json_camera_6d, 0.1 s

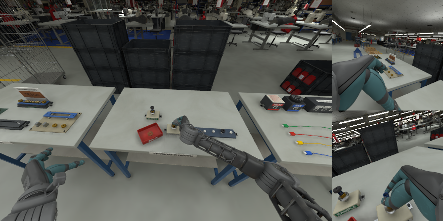R 58 74 750, -56 14 82, 64 -54 54, 3, tips 15 33 125, 16 60 126, 7 44 68, -10 41 61. L -357 165 398, -5 -4 100, 93 37 6, 96, tips 15 12 123, 21 -106 124, 4 -106 125, -13 -107 122. Base. Head -19 45. Camera 689, 0 -71 -71
{"right": {"position": [0.058, 0.074, 0.750], "rotation": [-0.519, -0.828, -0.213, 0.645, -0.542, 0.539], "gripper": 0.003, "thumb": [0.015, 0.033, 0.125], "index": [0.016, 0.060, 0.126], "middle": [0.007, 0.044, 0.068], "ring": [-0.010, 0.041, 0.061]}, "left": {"position": [-0.357, 0.165, 0.398], "rotation": [0.369, -0.929, -0.017, 0.928, 0.368, 0.060], "gripper": 0.096, "thumb": [0.015, 0.012, 0.123], "index": [0.021, -0.106, 0.124], "middle": [0.004, -0.106, 0.125], "ring": [-0.013, -0.107, 0.122]}, "base": [0.000, 0.000, 0.000], "head": [-0.330, 0.785]}

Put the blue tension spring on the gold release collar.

{"right": {"position": [0.059, 0.083, 0.759], "rotation": [-0.518, -0.829, -0.213, 0.646, -0.542, 0.538], "gripper": 0.000, "thumb": [0.015, 0.038, 0.123], "index": [0.016, 0.056, 0.125], "middle": [0.007, 0.044, 0.069], "ring": [-0.010, 0.040, 0.061]}, "left": {"position": [-0.357, 0.165, 0.398], "rotation": [0.369, -0.929, -0.017, 0.928, 0.368, 0.060], "gripper": 0.096, "thumb": [0.015, 0.012, 0.123], "index": [0.021, -0.106, 0.124], "middle": [0.004, -0.106, 0.125], "ring": [-0.013, -0.107, 0.122]}, "base": [0.000, 0.000, 0.000], "head": [-0.328, 0.786]}
